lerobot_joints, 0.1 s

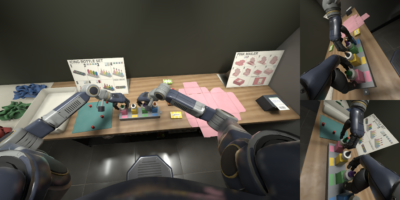R joints 31 49 -83 92 48 -60 0, 472 8 116, 0 -2 -100, 57 82 -2, 41, tips 15 18 125, 24 75 125, 6 74 125, -10 40 61, -22 39 55. L joints 57 62 -93 87 88 -59 -49, 473 159 116, 0 1 -100, -29 96 1, 41, tips 15 -19 124, 24 -76 126, 6 -75 126, -10 -40 62, -21 -39 55. Torso joints 719. Base. Camera 106 -5 709, 57 -4 -82, -7 -100 0
{"right_j1.pos": 31.4, "right_j2.pos": 49.1, "right_j3.pos": -83.5, "right_j4.pos": 91.6, "right_j5.pos": 48.2, "right_j6.pos": -59.8, "right_j7.pos": 0.2, "right_grip.pos": 43, "right_thumb_x.pos": 14.7, "right_thumb_y.pos": 18.4, "right_thumb_z.pos": 124.5, "right_index_x.pos": 24.0, "right_index_y.pos": 74.8, "right_index_z.pos": 125.5, "right_middle_x.pos": 6.0, "right_middle_y.pos": 74.4, "right_middle_z.pos": 125.1, "right_ring_x.pos": -10.2, "right_ring_y.pos": 40.1, "right_ring_z.pos": 60.9, "right_little_x.pos": -21.5, "right_little_y.pos": 39.0, "right_little_z.pos": 55.4, "left_j1.pos": 57.2, "left_j2.pos": 61.6, "left_j3.pos": -93.3, "left_j4.pos": 87.4, "left_j5.pos": 88.2, "left_j6.pos": -59.5, "left_j7.pos": -49.1, "left_grip.pos": 43, "left_thumb_x.pos": 14.7, "left_thumb_y.pos": -19.0, "left_thumb_z.pos": 124.4, "left_index_x.pos": 23.7, "left_index_y.pos": -75.6, "left_index_z.pos": 125.7, "left_middle_x.pos": 5.9, "left_middle_y.pos": -75.0, "left_middle_z.pos": 125.6, "left_ring_x.pos": -10.1, "left_ring_y.pos": -40.5, "left_ring_z.pos": 62.2, "left_little_x.pos": -21.5, "left_little_y.pos": -38.9, "left_little_z.pos": 55.4, "t1.pos": 719.0, "forward.pos": 0.0, "left.pos": 0.0, "turn_left.pos": 0.0}

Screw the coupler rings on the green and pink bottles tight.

{"right_j1.pos": 29.5, "right_j2.pos": 54.8, "right_j3.pos": -82.9, "right_j4.pos": 83.1, "right_j5.pos": 71.8, "right_j6.pos": -59.3, "right_j7.pos": -31.4, "right_grip.pos": 43, "right_thumb_x.pos": 14.9, "right_thumb_y.pos": 17.7, "right_thumb_z.pos": 124.5, "right_index_x.pos": 24.0, "right_index_y.pos": 74.9, "right_index_z.pos": 125.5, "right_middle_x.pos": 6.0, "right_middle_y.pos": 74.5, "right_middle_z.pos": 125.1, "right_ring_x.pos": -10.3, "right_ring_y.pos": 40.2, "right_ring_z.pos": 62.3, "right_little_x.pos": -21.2, "right_little_y.pos": 39.8, "right_little_z.pos": 57.6, "left_j1.pos": 62.8, "left_j2.pos": 56.7, "left_j3.pos": -95.1, "left_j4.pos": 97.2, "left_j5.pos": 66.6, "left_j6.pos": -54.5, "left_j7.pos": -17.6, "left_grip.pos": 43, "left_thumb_x.pos": 14.9, "left_thumb_y.pos": -19.0, "left_thumb_z.pos": 124.4, "left_index_x.pos": 23.8, "left_index_y.pos": -74.7, "left_index_z.pos": 125.7, "left_middle_x.pos": 5.8, "left_middle_y.pos": -75.4, "left_middle_z.pos": 125.6, "left_ring_x.pos": -10.1, "left_ring_y.pos": -40.5, "left_ring_z.pos": 64.2, "left_little_x.pos": -21.5, "left_little_y.pos": -38.9, "left_little_z.pos": 58.4, "t1.pos": 718.8, "forward.pos": 0.0, "left.pos": 0.2, "turn_left.pos": 0.0}
